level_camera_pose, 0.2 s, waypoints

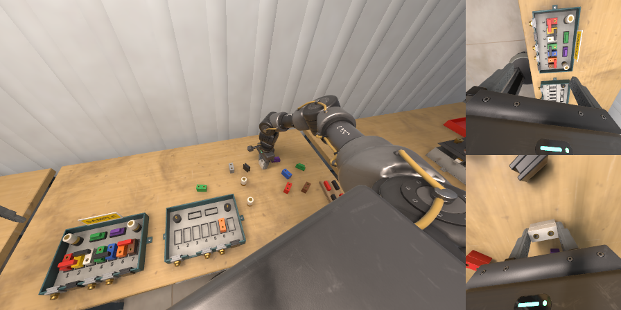R 170 731 578, 0 100 0, -34 0 94, 50. L -506 384 79, 0 100 0, 7 0 100, 110. Base. Head -28 49. Camera 757, 0 75 66, 100 0 0
R543683394500600500466500594050 L373596270500600500507500600110 B500500500 E500500

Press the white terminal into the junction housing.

R543673392500600500466500594039 L373596270500600500508500600110 E501500
